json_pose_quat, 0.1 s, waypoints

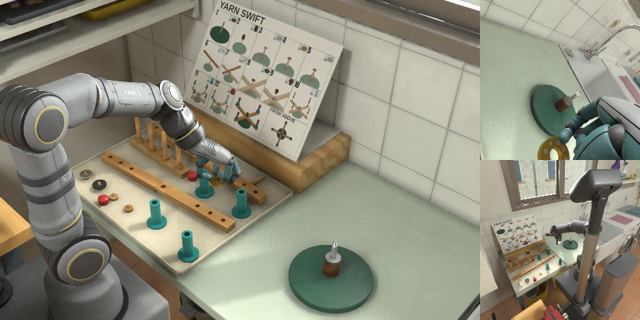R 391 -12 193, 0 1 -100, 49 -87 -1, 16, tips 14 17 91, 15 55 92, 5 38 53. Base. Camera -265 -717 991, 57 55 -61, 70 -72 0
{"arm": {"position": [0.391, -0.012, 0.193], "rotation": [0.006, -0.968, -0.252, 0.000], "gripper": 0.016, "thumb": [0.014, 0.017, 0.091], "index": [0.015, 0.055, 0.092], "middle": [0.005, 0.038, 0.053]}, "base": [0.000, 0.000, 0.000]}

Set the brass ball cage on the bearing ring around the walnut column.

{"arm": {"position": [0.440, -0.101, 0.191], "rotation": [0.000, -0.967, -0.255, -0.003], "gripper": 0.002, "thumb": [0.013, 0.020, 0.089], "index": [0.016, 0.048, 0.089]}, "base": [0.000, 0.000, -0.001]}
